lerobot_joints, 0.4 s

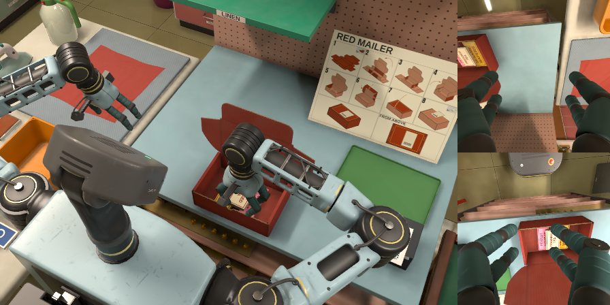R joints 81 35 -77 123 88 -99 1, 361 -68 1055, 2 3 -100, 9 100 3, 42, tips 19 -28 131, 19 29 131, -19 29 131, -19 -30 131. L joints 91 85 -74 126 92 -90 -54, 420 318 1123, 28 -5 -96, 11 99 -2, 91, tips 19 53 131, 19 -54 131, -19 -54 132, -19 54 131. Torso joints 761. Base. Camera -164 -336 2011, 53 30 -79, 46 -89 -3
{"right_j1.pos": 81.3, "right_j2.pos": 35.4, "right_j3.pos": -76.7, "right_j4.pos": 122.7, "right_j5.pos": 87.5, "right_j6.pos": -99.0, "right_j7.pos": 1.4, "right_grip.pos": 37, "right_thumb_x.pos": 18.6, "right_thumb_y.pos": -28.4, "right_thumb_z.pos": 130.9, "right_index_x.pos": 18.6, "right_index_y.pos": 29.4, "right_index_z.pos": 131.2, "right_middle_x.pos": -18.6, "right_middle_y.pos": 29.5, "right_middle_z.pos": 131.3, "right_ring_x.pos": -18.6, "right_ring_y.pos": -29.7, "right_ring_z.pos": 131.2, "left_j1.pos": 91.1, "left_j2.pos": 84.9, "left_j3.pos": -73.8, "left_j4.pos": 126.4, "left_j5.pos": 91.9, "left_j6.pos": -89.9, "left_j7.pos": -54.4, "left_grip.pos": 81, "left_thumb_x.pos": 18.5, "left_thumb_y.pos": 53.3, "left_thumb_z.pos": 131.4, "left_index_x.pos": 18.6, "left_index_y.pos": -53.7, "left_index_z.pos": 131.1, "left_middle_x.pos": -18.6, "left_middle_y.pos": -54.3, "left_middle_z.pos": 131.7, "left_ring_x.pos": -18.6, "left_ring_y.pos": 54.2, "left_ring_z.pos": 131.3, "t1.pos": 761.1, "forward.pos": 0.0, "left.pos": 0.0, "turn_left.pos": 0.0}

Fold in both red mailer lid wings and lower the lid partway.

{"right_j1.pos": 80.1, "right_j2.pos": 46.2, "right_j3.pos": -73.3, "right_j4.pos": 121.5, "right_j5.pos": 87.8, "right_j6.pos": -95.7, "right_j7.pos": -29.7, "right_grip.pos": 12, "right_thumb_x.pos": 18.6, "right_thumb_y.pos": -19.0, "right_thumb_z.pos": 129.2, "right_index_x.pos": 18.6, "right_index_y.pos": 16.6, "right_index_z.pos": 128.1, "right_middle_x.pos": -18.6, "right_middle_y.pos": 16.7, "right_middle_z.pos": 128.3, "right_ring_x.pos": -18.6, "right_ring_y.pos": -15.7, "right_ring_z.pos": 128.0, "left_j1.pos": 87.1, "left_j2.pos": 79.7, "left_j3.pos": -74.8, "left_j4.pos": 124.2, "left_j5.pos": 93.7, "left_j6.pos": -79.4, "left_j7.pos": -70.4, "left_grip.pos": 50, "left_thumb_x.pos": 18.5, "left_thumb_y.pos": 34.8, "left_thumb_z.pos": 131.5, "left_index_x.pos": 18.6, "left_index_y.pos": -34.9, "left_index_z.pos": 131.2, "left_middle_x.pos": -18.6, "left_middle_y.pos": -38.6, "left_middle_z.pos": 131.7, "left_ring_x.pos": -18.6, "left_ring_y.pos": 36.9, "left_ring_z.pos": 131.4, "t1.pos": 761.1, "forward.pos": 0.2, "left.pos": -0.2, "turn_left.pos": 0.0}
